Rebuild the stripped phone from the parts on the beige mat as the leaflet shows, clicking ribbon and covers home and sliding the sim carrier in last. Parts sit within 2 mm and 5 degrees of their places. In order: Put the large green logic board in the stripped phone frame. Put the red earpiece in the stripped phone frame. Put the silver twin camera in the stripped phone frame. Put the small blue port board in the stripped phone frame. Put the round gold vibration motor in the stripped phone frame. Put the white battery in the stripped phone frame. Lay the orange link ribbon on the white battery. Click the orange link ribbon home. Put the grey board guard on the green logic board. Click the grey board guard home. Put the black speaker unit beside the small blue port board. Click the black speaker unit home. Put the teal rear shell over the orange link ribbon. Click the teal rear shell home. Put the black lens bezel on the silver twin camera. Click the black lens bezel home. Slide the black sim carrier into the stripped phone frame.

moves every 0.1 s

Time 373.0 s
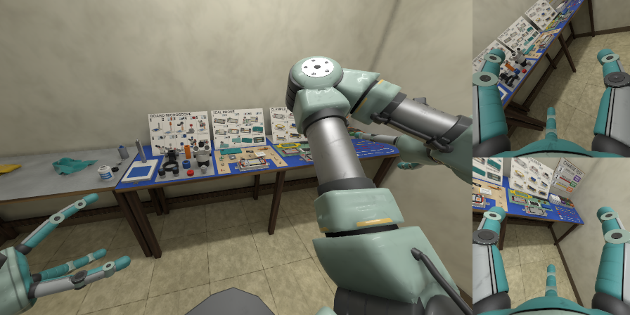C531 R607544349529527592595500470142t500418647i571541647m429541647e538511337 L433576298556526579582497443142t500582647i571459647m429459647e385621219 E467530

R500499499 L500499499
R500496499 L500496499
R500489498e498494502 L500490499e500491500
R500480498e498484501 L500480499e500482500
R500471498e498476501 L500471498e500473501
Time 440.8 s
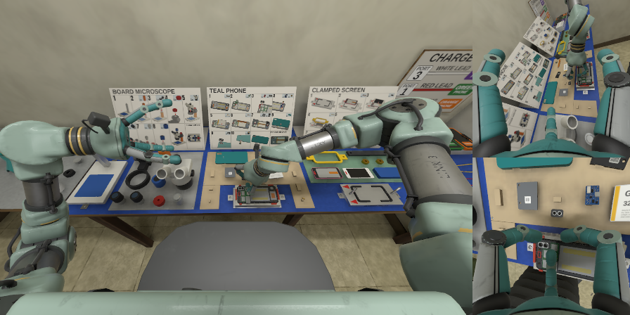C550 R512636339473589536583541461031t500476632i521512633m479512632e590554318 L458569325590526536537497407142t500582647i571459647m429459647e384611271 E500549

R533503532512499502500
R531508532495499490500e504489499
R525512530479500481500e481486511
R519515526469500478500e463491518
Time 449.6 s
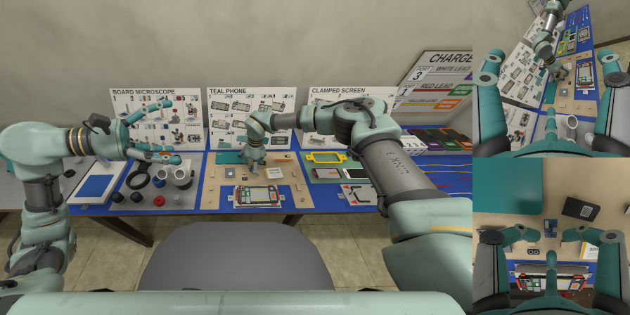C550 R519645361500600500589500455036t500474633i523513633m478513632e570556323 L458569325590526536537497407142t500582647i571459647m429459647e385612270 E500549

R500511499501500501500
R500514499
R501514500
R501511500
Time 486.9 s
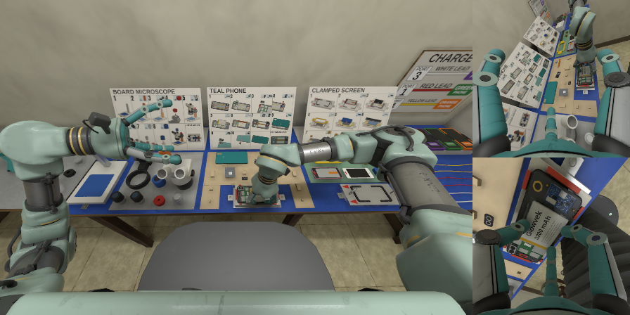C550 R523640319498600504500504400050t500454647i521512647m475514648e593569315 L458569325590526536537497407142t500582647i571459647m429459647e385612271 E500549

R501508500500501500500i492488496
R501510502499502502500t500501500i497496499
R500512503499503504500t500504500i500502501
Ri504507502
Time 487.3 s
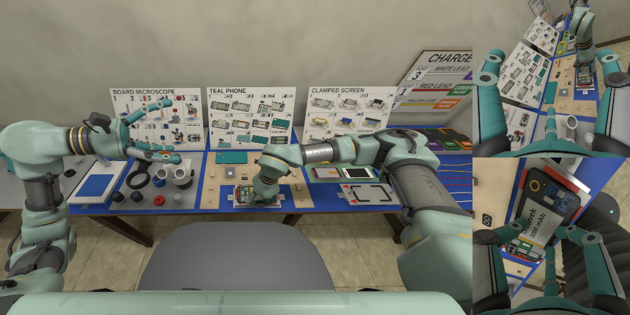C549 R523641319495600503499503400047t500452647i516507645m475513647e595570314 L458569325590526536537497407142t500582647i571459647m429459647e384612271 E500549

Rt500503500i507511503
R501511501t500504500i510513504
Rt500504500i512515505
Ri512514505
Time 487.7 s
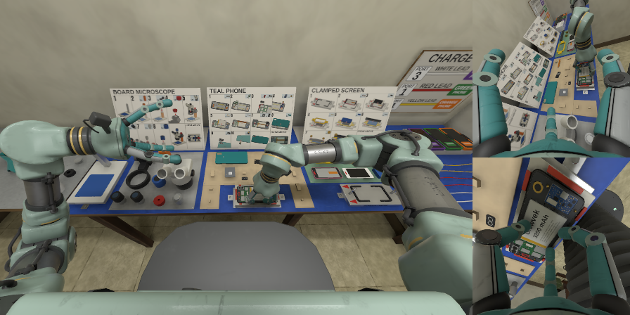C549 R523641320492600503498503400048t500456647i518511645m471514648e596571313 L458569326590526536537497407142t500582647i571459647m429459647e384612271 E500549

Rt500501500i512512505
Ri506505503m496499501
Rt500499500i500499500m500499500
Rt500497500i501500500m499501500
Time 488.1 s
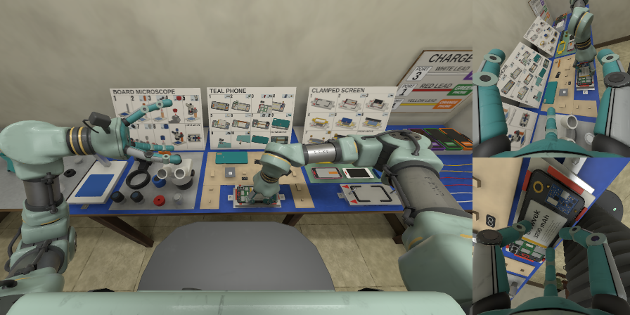C549 R523641320493600503498503400048t500457646i518512645m471514648e596571313 L458569325590525536537497407142t500582647i571459647m429459647e385612271 E500549

R501511498t500496500i503501501m497502501
Rt500495501i504502502m496503502
Rt500490501i514508504m489507502
Rt500484500i529515504m479514501
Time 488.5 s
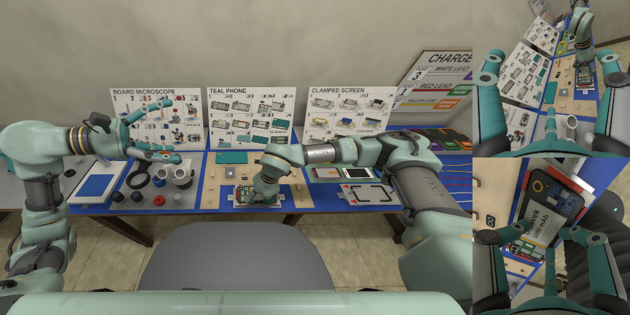C549 R523641320493600504498503400050t500454646i518512644m471515647e596571314 L458569325590526536537497407142t500582647i571459647m429459647e385612271 E500549

Rt500483500i537520502m474517499
Rt500493499i544522500m472518498
Rt500501500i546523499
Ri546524497m499501499
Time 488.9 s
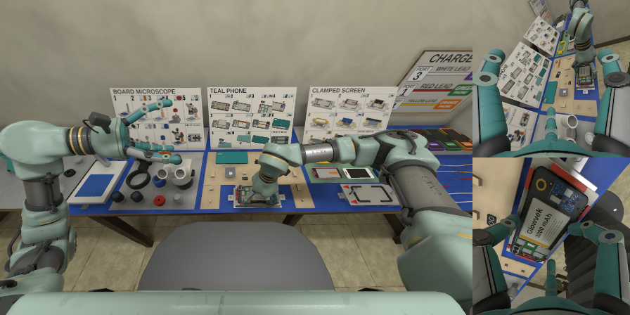C550 R522641320494600503498503400097t500440646i539522644m444533646e595571314 L458569325590525536537497407142t500582647i571459647m429459647e385612271 E500549

Ri533518498m506496501
Rt500504500i502501500m507496501
Rt500506501i483491504
Rt500510501i486493505m507496501
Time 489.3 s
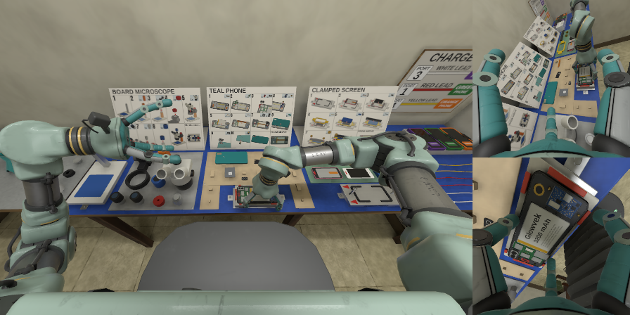C550 R523643320494600504498504400112t500438646i561535645m449530646e595572313 L458569325590526536537497407142t500582647i571459647m429459647e384611270 E500549

Rt500527499i470483503m528484497
Rt500543492i455474493m546473486
Rt500550487i451471485m547468479
Rt500546490i469474490m527470487
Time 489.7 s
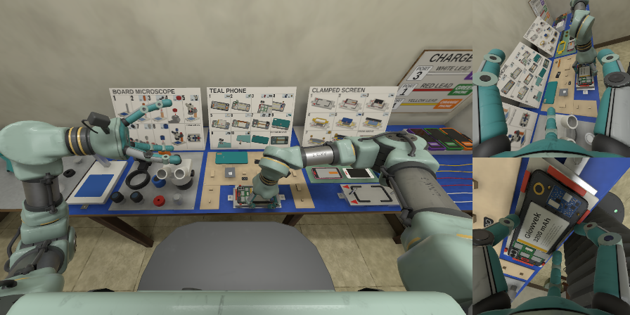C550 R523643320494600504498504400076t500439647i531528647m479528644e596572313 L458569325590526536537497407142t500582647i571459647m429459647e384611270 E500549

Rt500539494i484481496m511478494
R501504498t500534493i495484496
R501503499t500529492m500488490
R501500498t500526486i504489499m493491493
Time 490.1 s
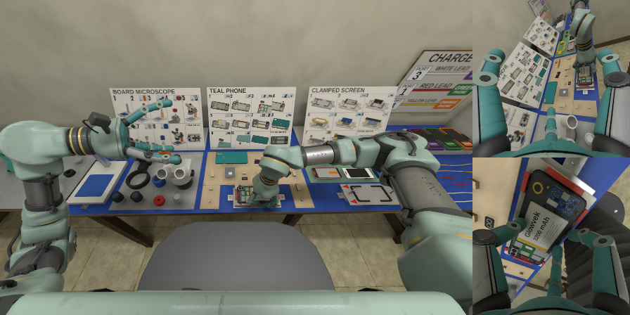C550 R523642320494600505498505400056t500450646i522527645m487520639e596572313 L458569325590526536537497407142t500582647i571459647m429459647e384612271 E500549

R502496497t500519489i513493501m486495497
R502491495t500511496i514493498m477511511
R503486494t500499506i523496501m475514512
R502486494t500492508i526501500m476514508
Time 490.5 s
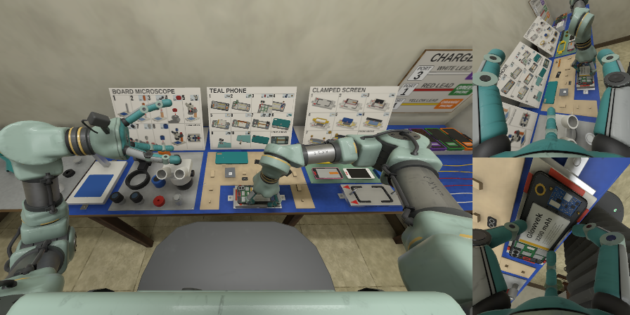C550 R523641320494600503498503400072t500451643i537524645m466520644e596570312 L458569325590526536537497407142t500582647i571459647m429459647e384611270 E500549

R502490495t500491506i516504501
Rt500493502i505503501
Rt500498499i498501501
Rt500501498m499500500
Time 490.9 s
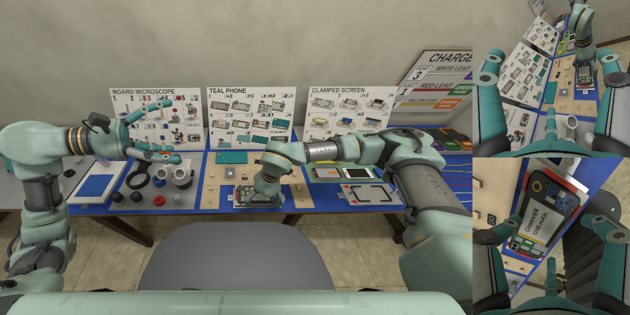C550 R523638319494600503498503400099t500442648i551529646m451529646e596569313 L458569325590526536537497407142t500582647i571459647m429459647e384611271 E500549

hold
R502498500500500501500t500504499i496498500m504498500
R508494505504501506500t500511500i490494500m511494500
R516490511509502513500i490494500
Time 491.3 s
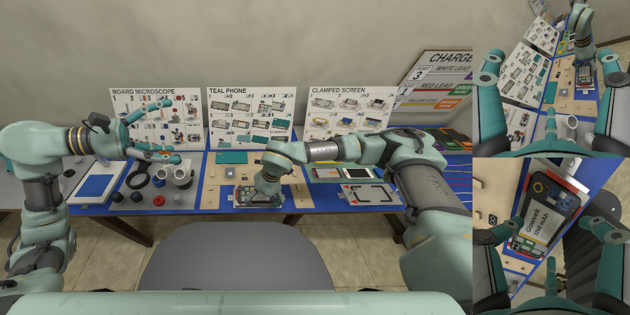C550 R524638320492600503497503400089t500448647i546527647m455526646e598569312 L458569325590526536537497407142t500582647i571459647m429459647e385611270 E500549

R528487519516505522500t500508500i490494497m510494496
R537487526521507528500t500509494i490494491m510494490
R545488534526510531500t500511490i489493487m511493487
R548490542528512530500t500512487i490494489m510494490
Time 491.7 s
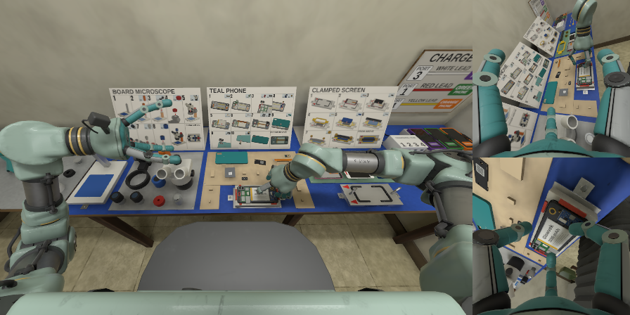C550 R532634328467591524487521403057t500461641i531518638m469518637e619573294 L458569325590526535537497407142t500582647i571459647m429459647e384612270 E500549

R548493552524515526500t500511491i490494494m510495495
R545497562516517520500t500507496i491495498m509495499
R535502569501518508500t500504499i495497500m505497500e499500502
R523507571487518497500t500503500i496498500m504497500e476492539
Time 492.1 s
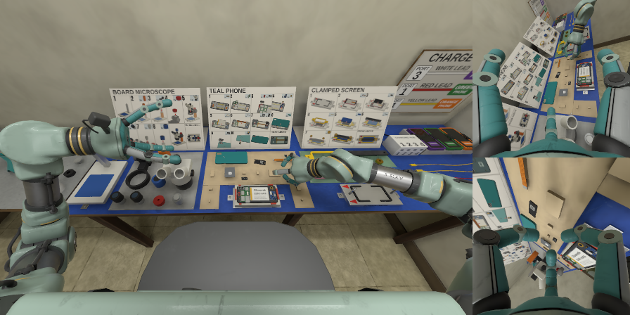C550 R546633347454575548464533413034t500472633i521512633m480512633e629577279 L458569325590526536537497407142t500582647i571459647m429459647e384612271 E500549

R508509565476515487500t500506500i496498500m503498500e454484567
R498512554469513480500t500507500e437479578
R491513543467510476500e424475579
R488514534468508475500t500501498i497498498m504498498
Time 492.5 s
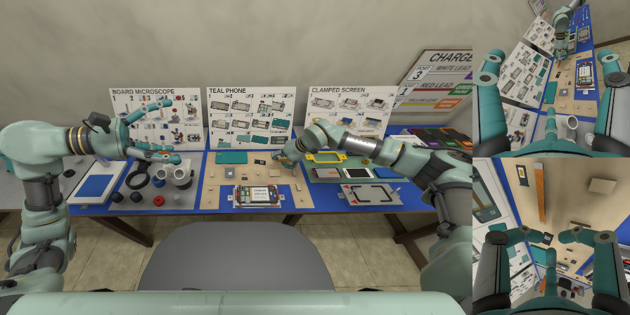C550 R549638366475593528455514412024t500479633i517510633m483510633e613572300 L458569325590526536537497407142t500582647i571459647m429459647e384611270 E500549

R488515527473506477500t500500499i499500500m501500500
R491516521479505480500t500502499i496498498m504498498
R494512513487503487500t500507497i492495495m508495495
R498507506493502493500t500501501i502501501m498501501
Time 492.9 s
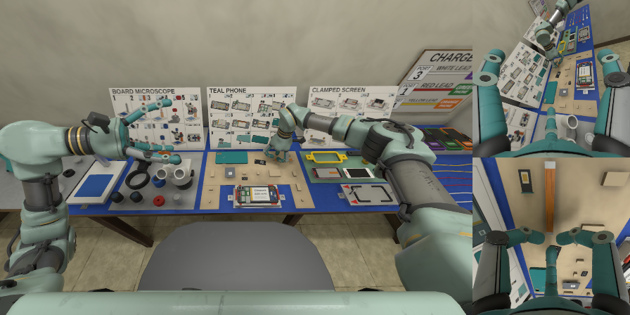C550 R546644373497600502452501413016t500482631i513508630m487507630e590567316 L458569325590526536537497407142t500582647i571459647m429459647e385611270 E500549

hold
R501500499i505503503
hold
hold
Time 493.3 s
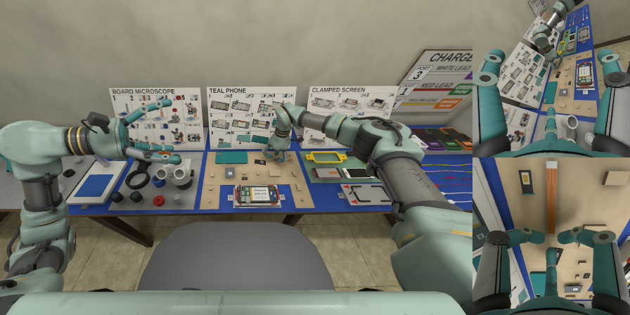C550 R546645374500600500451500413023t500481633i517510632m483510633e586567318 L458569325590526536537497407142t500582647i571459647m429459647e384611270 E500549

hold
R500505499
R500511499500500499500
R500514499
R501513499
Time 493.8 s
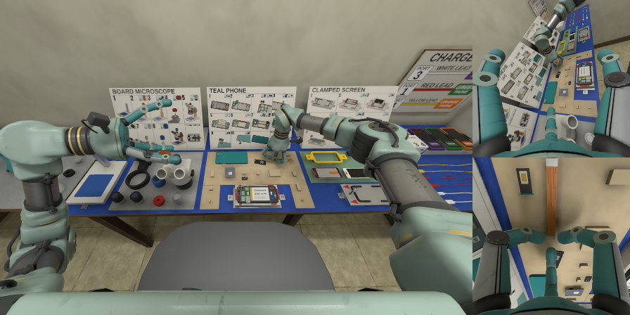C550 R546648374500600500451500413023t500481633i517510632m483510633e585569318 L458569325590526536537497407142t500582647i571459647m429459647e384611270 E500549

R501508499
hold
hold
hold
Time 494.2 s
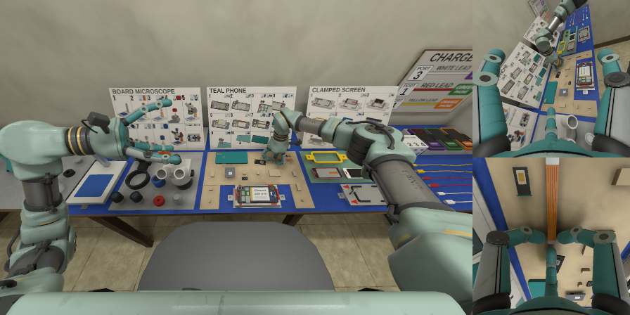C550 R546650374501600500451500413023t500481633i517510632m483510633e585570318 L458569325590526536537497407142t500582647i571459647m429459647e384611270 E500549

hold
R501499498500500501500t500506500i496498500m505497500
hold
Rt500505500i496498500m505497500
Rt500504500i496498500m505497500
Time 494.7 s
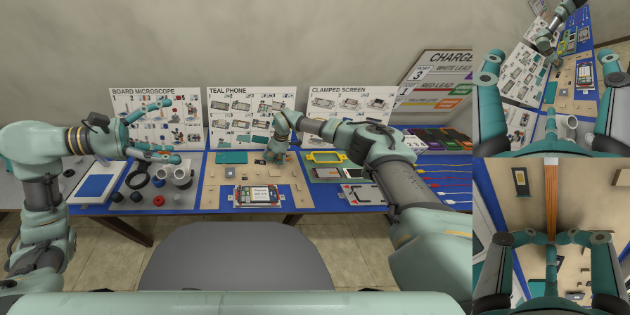C550 R546650373500600500451500413012t500487633i513508633m488507633e585571318 L458569325590526536537497407142t500582647i571459647m429459647e384611270 E500549

Rt500504500i496497500m505497500
R500498499t500499500i501500500m505497500
Ri501500500m505497500
Rm505497499
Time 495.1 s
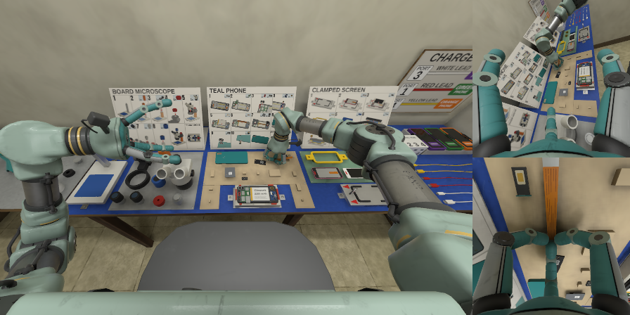C550 R546650374500600500451500413007t500487633i512507633m494504633e585571318 L458569325590526536537497407142t500582647i571459647m429459647e384611270 E500549

Rt500504498i496498498m502499497
R501497498t500506497i493496496m503498496
R501489497502500502500t500505500i496497500m501499500
R502481494505500505500t500504501i497497501
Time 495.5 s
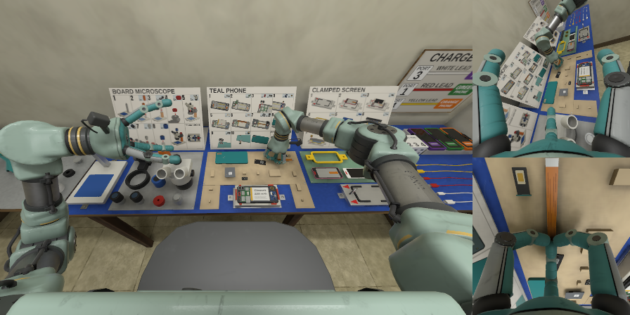C550 R546649373499600501451500413002t500489633i509507633m496503632e586570317 L458569325590526536537497407142t500582647i571459647m429459647e384611270 E500549

R504476488512500511500t500505500i496496500
R506474481520500518500t500506499i495495499
R507476473526501524500t500503498i498497497m501499499
R506478467530501528500t500505496i494495495m505497497
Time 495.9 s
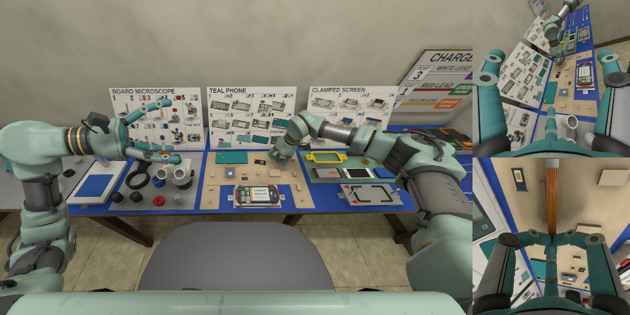C550 R547641368481596522450509414002t500490635i509507635m495503633e604570308 L458569325590525535537497407142t500582647i571459647m429459647e384611270 E500549

R500480459530500530500t500508494i491493492m507495494
R492482450529499530500i490492492m508495494
R478484441519498524500
R463488435506498516500
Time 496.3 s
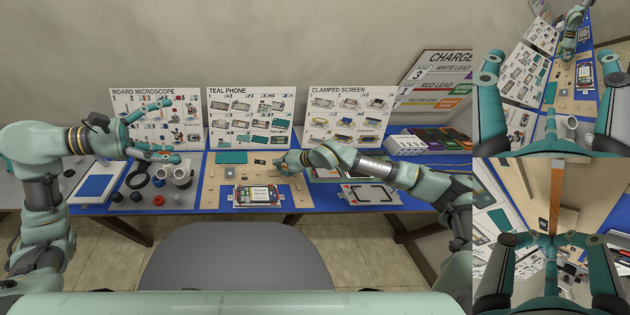C550 R543636354455576546446518418000t500491634i508508635m497503633e624580286 L458568325590526536537497407142t500582647i571459647m429459647e384611271 E500549

R450492438490497503500
R443498445478497490500e464499544
R442502454472498479500e440486571
R445505461471498471500
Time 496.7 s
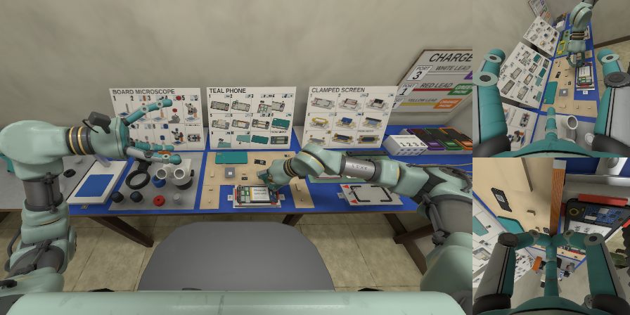C550 R525636336461588527449504414000t500492634i507505633m496502633e617582293 L458569325590526536537497407142t500582647i571459647m429459647e384611271 E500549

R451508467473499467500
R456510472476499465500
R467512478483500471500
R479514485489500481500i492495494
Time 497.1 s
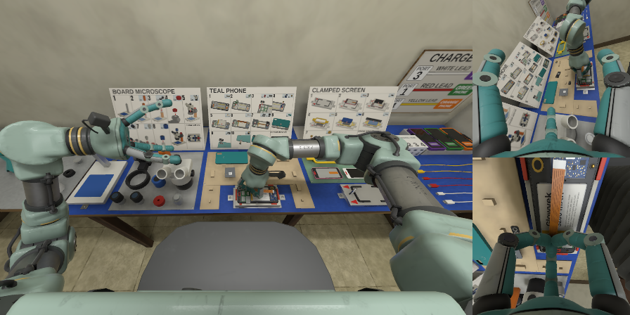C550 R513640327494600503450500413000t500492634i507505633m496502633e589574315 L458569325590526536537497407142t500582647i571459647m429459647e385611270 E500549

R491511492495500490500t500506496i494496495m506497495
R498507496
hold
R500500499500500500500
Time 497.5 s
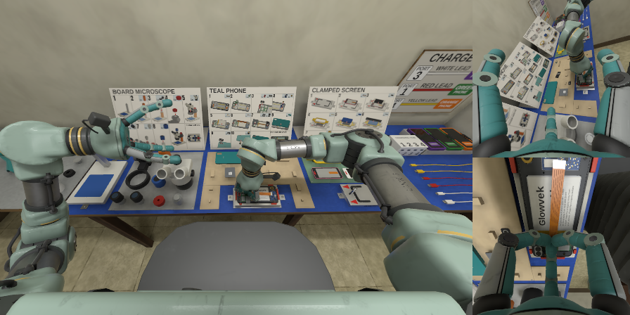C550 R512643326500600500450500413000t500492634i507505633m496503633e581574318 L458569325590526536537497407142t500582647i571459647m429459647e384611270 E500549

Rm506496496
hold
hold
R503500501500497500500
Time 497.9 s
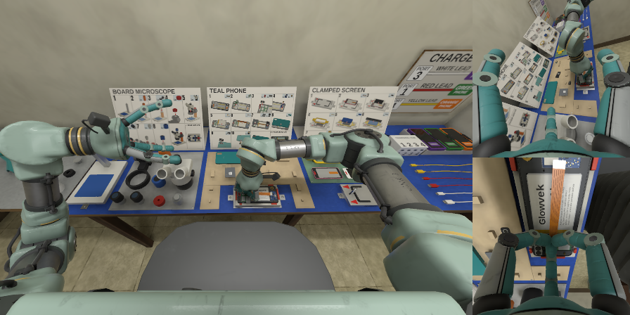C550 R512643326500600500450500413000t500492634i507505633m496503633e581575318 L458569325590525536537497407142t500582647i571459647m429459647e385612270 E500549

R505501502500494500500
hold
hold
hold
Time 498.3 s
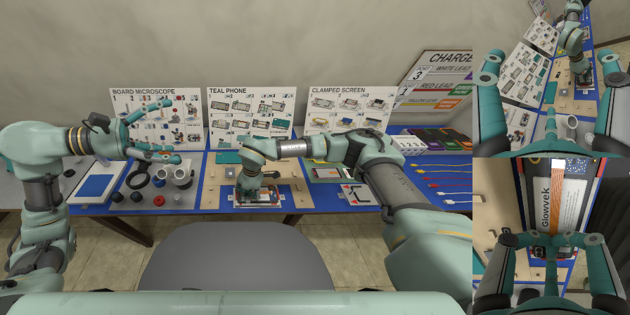C550 R512644327500600500455500411000t500492634i507505633m496503633e581574318 L458569325590526536537497407142t500582647i571459647m429459647e385612270 E500549

Rm506496495
Ri493495495m507496495
Rt500507495i492495494m508495494
Rt500506496i494496495m506496495
Rt500500497i499499497m499500497
Rt500494498i505502499m492504499
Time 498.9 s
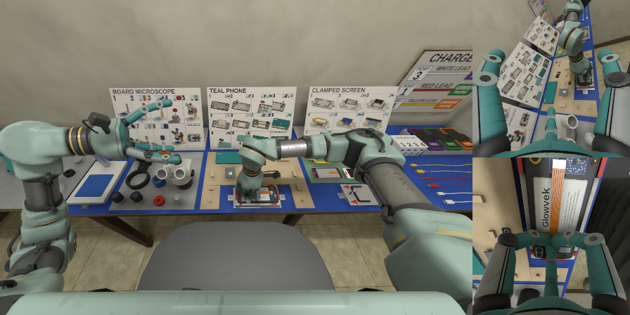C550 R513644327500600500455500411000t500491633i507505632m496503632e582574318 L458569325590526536537497407142t500582647i571459647m429459647e385611270 E500549

Rt500492499i507504500m490506500
Rt500493500
Ri504502501m495503501
hold
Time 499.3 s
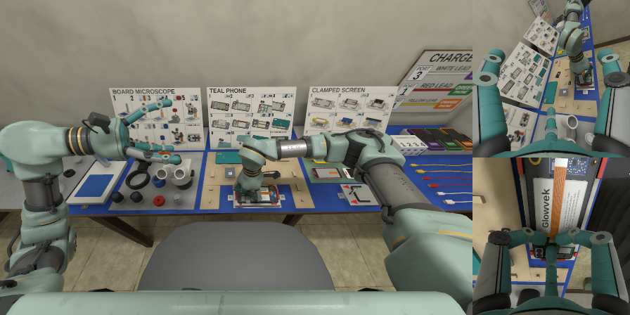C550 R513644327500600500455500411017t500483632i514508632m486508632e581574318 L458569325590526536537497407142t500582647i571459647m429459647e384611270 E500549

hold
hold
hold
hold
R501497499
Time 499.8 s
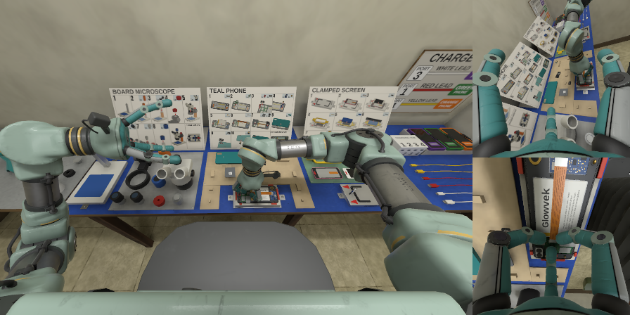C550 R513644327500600500455500411018t500483632i514508633m485509632e581574318 L458569325590526536537497407142t500582647i571459647m429459647e384612270 E500549

R501494499
R501491499
R501488499
R501485499
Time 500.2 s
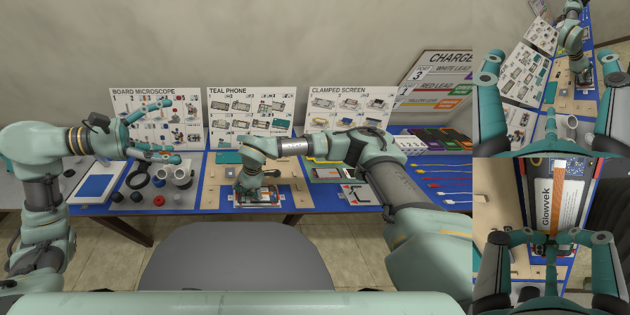C550 R513641327500600500455500411018t500483632i514508633m485509632e582573318 L458569325590526536537497407142t500582647i571459647m429459647e384611270 E500549

R501486499
hold
R501495499
hold
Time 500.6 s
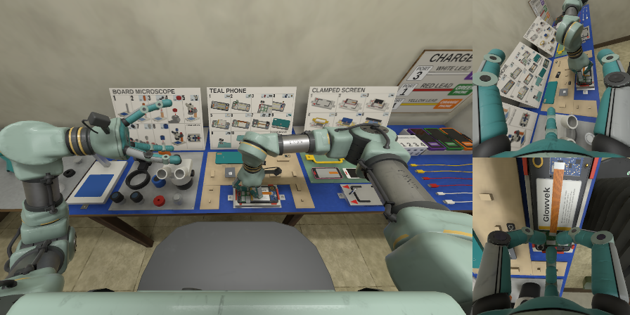C550 R513638327500600500455500411018t500483632i514508633m485509632e582571319 L458569325590526536537497407142t500582647i571459647m429459647e384611270 E500549

hold
R501502498500504500500t500498500i503501500m498501500
R500506496500507500500
R500506496500507500500i502501500
hold
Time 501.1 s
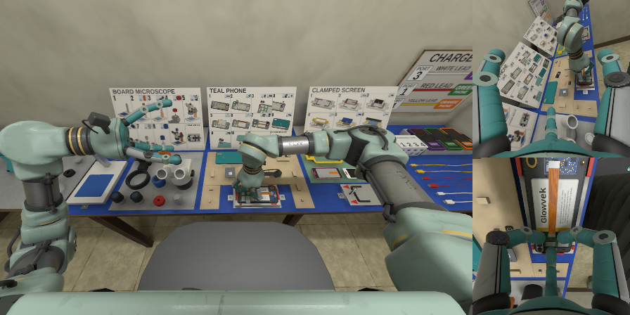C550 R513640326500600500450500413022t500481632i517509633m484509632e582572319 L458569325590526536537497407142t500582647i571459647m429459647e384612270 E500549

hold
R501500499
hold
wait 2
R502503499
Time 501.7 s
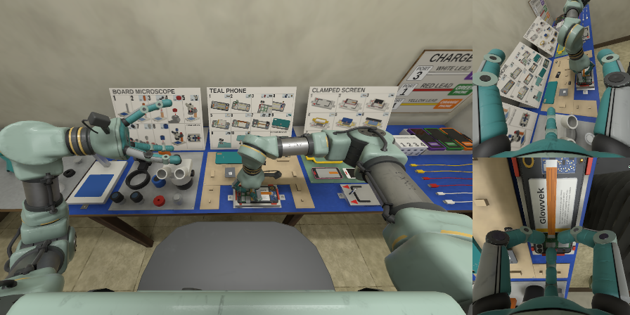C550 R513641326500600500449500414022t500481632i517509633m483510632e582573318 L458569325590526536537497407142t500582647i571459647m429459647e384611270 E500549

R503508499
R503510499
R502509499
R501505499500500501500
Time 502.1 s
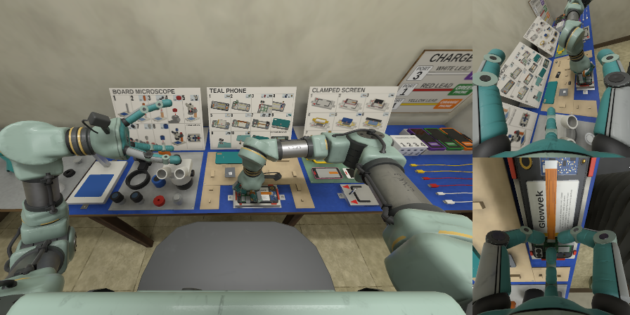C550 R513643326500600500449500414022t500481632i517509633m483510632e582575318 L458569325590526536537497407142t500582647i571459647m429459647e384612270 E500549

R501502499
hold
hold
Rt500504500i496498500m503498500
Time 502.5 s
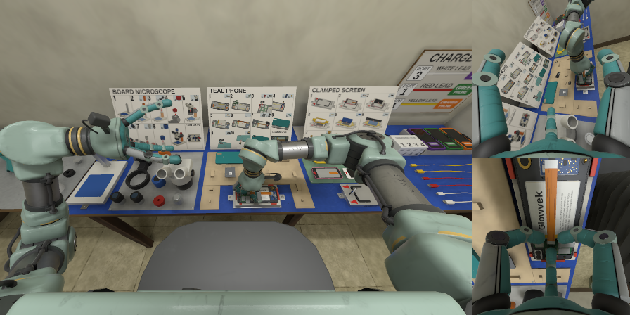C550 R513644326500600500449500414022t500481632i517509632m483510632e582575318 L458569325590526536537497407142t500582647i571459647m429459647e384611270 E500549

Rt500505500m504498500
Ri496498500m504498500
Rt500504500i496498500m504498500
Ri496498500m504497500
